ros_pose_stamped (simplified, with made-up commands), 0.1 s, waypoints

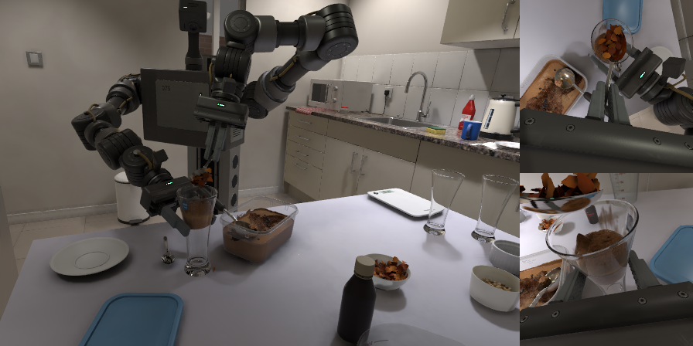R 603 338 112, 28 88 -38, 95 -30 0, 60. L 519 324 235, 41 -2 -91, 22 -97 12, 7. Camera 1111 634 404, -91 -30 -29, -33 94 6
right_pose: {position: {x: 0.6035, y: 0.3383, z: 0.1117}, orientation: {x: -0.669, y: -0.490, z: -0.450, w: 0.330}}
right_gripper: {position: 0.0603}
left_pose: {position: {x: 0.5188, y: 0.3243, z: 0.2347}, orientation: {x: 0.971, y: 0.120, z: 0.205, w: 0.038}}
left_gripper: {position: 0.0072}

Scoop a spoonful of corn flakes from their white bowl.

right_pose: {position: {x: 0.6036, y: 0.3389, z: 0.1119}, orientation: {x: -0.670, y: -0.490, z: -0.450, w: 0.329}}
right_gripper: {position: 0.0504}
left_pose: {position: {x: 0.5245, y: 0.3252, z: 0.2425}, orientation: {x: 0.968, y: 0.167, z: 0.156, w: 0.107}}
left_gripper: {position: 0.0002}
